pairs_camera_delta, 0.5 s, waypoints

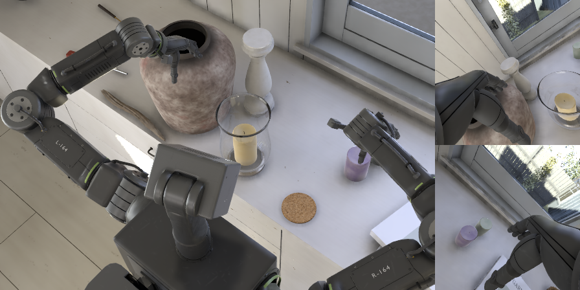R 371 3 1310, 8 59 81, 65 -64 41, 81, tips 13 -10 103, 18 89 104, 3 90 105, -11 90 102, -24 88 86. L -80 -199 1394, 23 61 76, -59 71 -39, 81, tips 13 10 103, 18 -89 104, 3 -90 105, -11 -90 102, -24 -88 86. Camera 2200, -8 -58 -81

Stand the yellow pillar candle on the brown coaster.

R: position x=+0 y=+0 z=+0 rotation rx=+0.1 ry=+0.0 rz=+0.0 | L: position x=+62 y=+41 z=-3 rotation rx=+0.6 ry=+11.7 rz=+9.5
